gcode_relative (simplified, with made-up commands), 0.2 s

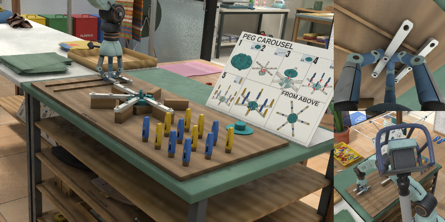R 575 102 875, 1 0 -100, 100 0 1, 10, tips 0 -20 146, 7 7 143, -7 7 143. Base. Camera -285 -1265 1302, 61 72 -32, 78 -63 8

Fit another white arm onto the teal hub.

G91 G1 X-0.6 Y-0.8 Z22.1 A0.0 B0.0 C0.5 S0.0
